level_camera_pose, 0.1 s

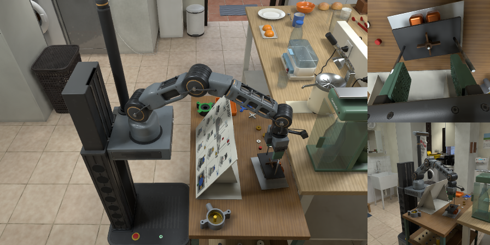R 339 928 800, 1 100 0, 11 -1 -99, 62. Base. Camera 1964, -3 69 73, 100 4 0
R585732450501600500511499401062 B500500500

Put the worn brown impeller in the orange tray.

R585742450501600500511499401062
